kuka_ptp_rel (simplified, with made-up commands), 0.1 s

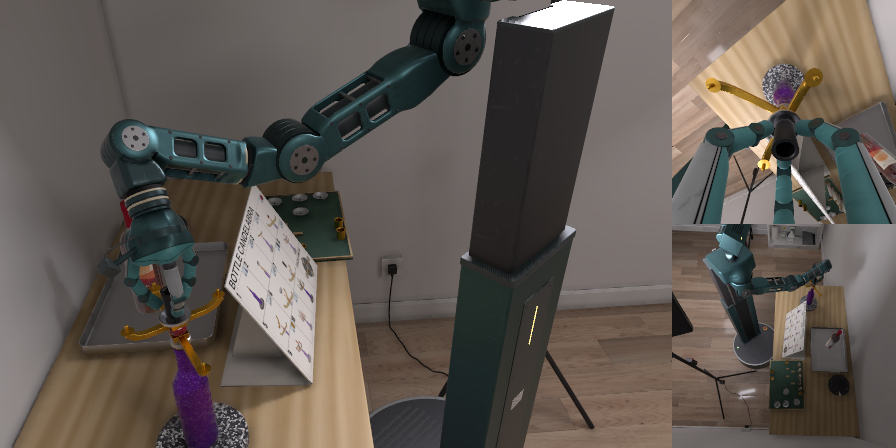R joints -75 60 52 42 -108 103, 163 565 350, 0 -1 -100, 97 -24 0, 31, tips 0 -23 153, 21 12 153, -21 12 153. Torso joints 759. Base. Camera -511 856 901, 61 -59 -52, -70 -71 -2

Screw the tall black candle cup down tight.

PTP_REL {A1 -0.35, A2 3.76, A3 -8.38, A4 -1.92, A5 -0.96, A6 -8.99}
GRIP(29.3)
SET_thumb({thumb_x 0.0, thumb_y 1.3, thumb_z 0.0})
SET_index({index_x -1.2, index_y -1.0, index_z 0.0})
SET_middle({middle_x 1.1, middle_y -1.3, middle_z 0.0})
